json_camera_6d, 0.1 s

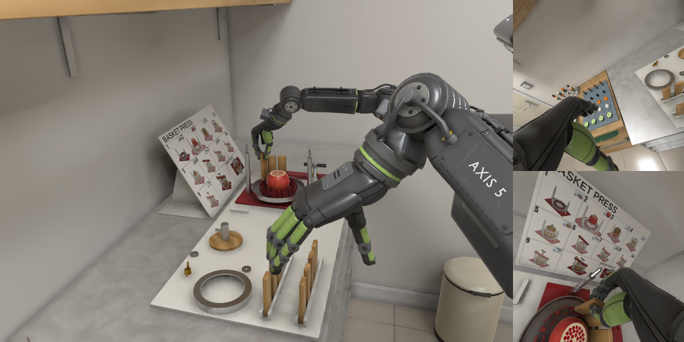R 21 -53 1337, 4 92 38, -76 -22 61, 5, tips 15 35 125, 25 54 126, 7 55 125, -10 42 56, -22 41 51. L 86 111 525, 4 92 39, 100 0 -10, 96, tips 15 12 123, 21 -106 124, 4 -106 125, -13 -107 122, -28 -104 102. Base. Camera 626, -4 -92 -39
{"right": {"position": [0.021, -0.053, 1.337], "rotation": [-0.653, 0.311, -0.691, -0.757, -0.224, 0.614], "gripper": 0.005, "thumb": [0.015, 0.035, 0.125], "index": [0.025, 0.054, 0.126], "middle": [0.007, 0.055, 0.125], "ring": [-0.010, 0.042, 0.056], "little": [-0.022, 0.041, 0.051]}, "left": {"position": [0.086, 0.111, 0.525], "rotation": [0.089, -0.395, 0.914, 0.995, -0.003, -0.098], "gripper": 0.096, "thumb": [0.015, 0.012, 0.123], "index": [0.021, -0.106, 0.124], "middle": [0.004, -0.106, 0.125], "ring": [-0.013, -0.107, 0.122], "little": [-0.028, -0.104, 0.102]}, "base": [0.000, 0.000, 0.000]}

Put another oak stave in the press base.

{"right": {"position": [0.021, -0.043, 1.341], "rotation": [-0.653, 0.311, -0.691, -0.757, -0.224, 0.614], "gripper": 0.000, "thumb": [0.019, 0.054, 0.118], "index": [0.022, 0.042, 0.122], "middle": [0.006, 0.047, 0.121], "ring": [-0.010, 0.042, 0.056], "little": [-0.021, 0.041, 0.051]}, "left": {"position": [0.086, 0.111, 0.525], "rotation": [0.089, -0.395, 0.914, 0.995, -0.003, -0.098], "gripper": 0.096, "thumb": [0.015, 0.012, 0.123], "index": [0.021, -0.106, 0.124], "middle": [0.004, -0.106, 0.125], "ring": [-0.013, -0.107, 0.122], "little": [-0.028, -0.104, 0.102]}, "base": [0.000, 0.000, 0.000]}
